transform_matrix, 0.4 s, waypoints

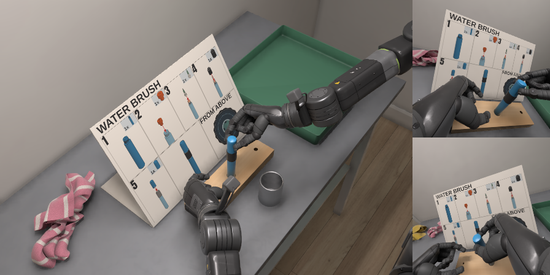R 499 -77 164, 27 78 -57, 95 -33 0, 7, tips 16 32 124, 17 62 125, 7 46 62, -10 43 56, -22 42 51. L 494 9 101, 9 -81 -58, -99 -10 -1, 22, tips 15 -21 124, 15 -73 125, 6 -44 74, -10 -40 66, -22 -39 60. Camera 132 521 1008, 39 -52 -76, -82 -58 -2
right matrix: 0.187 0.946 0.266 0.499 0.542 -0.325 0.775 -0.077 0.819 -0.001 -0.573 0.164; gripper: 0.007; thumb: 0.016 0.032 0.124; index: 0.017 0.062 0.125; middle: 0.007 0.046 0.062; ring: -0.010 0.043 0.056; little: -0.022 0.042 0.051
left matrix: 0.052 -0.995 0.086 0.494 -0.574 -0.101 -0.813 0.009 0.817 -0.007 -0.576 0.101; gripper: 0.022; thumb: 0.015 -0.021 0.124; index: 0.015 -0.073 0.125; middle: 0.006 -0.044 0.074; ring: -0.010 -0.040 0.066; little: -0.022 -0.039 0.060

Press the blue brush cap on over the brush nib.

right matrix: 0.187 0.946 0.267 0.499 0.542 -0.326 0.775 -0.077 0.820 0.000 -0.573 0.164; gripper: 0.000; thumb: 0.016 0.037 0.122; index: 0.018 0.056 0.123; ring: -0.010 0.044 0.056; little: -0.021 0.042 0.051
left matrix: 0.052 -0.995 0.087 0.494 -0.575 -0.101 -0.812 0.012 0.817 -0.007 -0.577 0.104; gripper: 0.034; thumb: 0.015 -0.011 0.124; index: 0.015 -0.082 0.125; little: -0.021 -0.039 0.060
